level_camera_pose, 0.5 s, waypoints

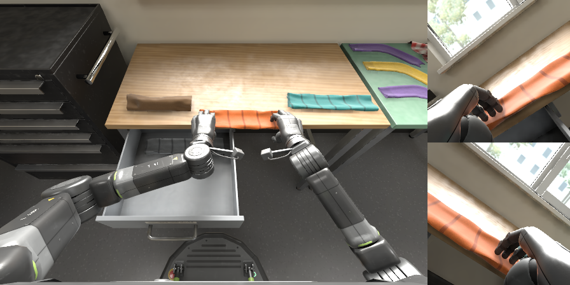R 218 546 418, -5 85 53, 0 -53 85, 52, tips 15 14 124, 21 80 125, 4 83 125, -13 79 122, -28 82 110. L -11 544 419, 5 85 53, 0 53 -85, 52, tips 15 -14 125, 21 -80 125, 4 -81 125, -13 -80 122, -27 -81 110. Base. Head 0 52. Camera 1323, 0 84 55, 100 0 0
R555636354495585553500447585052t500500500i500500500m500500500r500500500l500500500 L497636355505585553500553415052t500500500i500500500m500500500r500500500l500500500 B500500500 E500500

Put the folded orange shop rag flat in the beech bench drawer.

R555637356494576565500435576037t500508500i500492500m500491500r500493500l500493500 L497636356505576564500564423036t500492500i500508500m499508500r500507500l499506500 E499500
